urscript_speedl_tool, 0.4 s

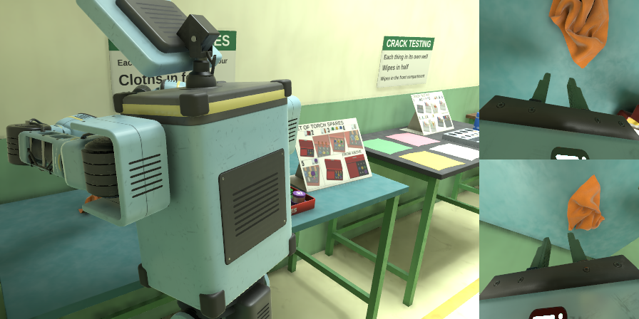R -397 448 1409, -22 97 5, -23 0 -97, 34. L -426 530 1195, -10 99 10, 73 0 68, 34. Base. Camera 665, 1 32 95, 100 -4 0

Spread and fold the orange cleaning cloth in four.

speedl(in_tool([-0.048, -0.023, 0.018, 0.05, 0.01, 0.25]), a=5) # right
rq_move(177) # right
speedl(in_tool([0.015, 0.067, 0.078, -0.09, 0.11, 0.51]), a=5) # left
rq_move(176) # left
set_base([0.000, 0.000, 0.000])
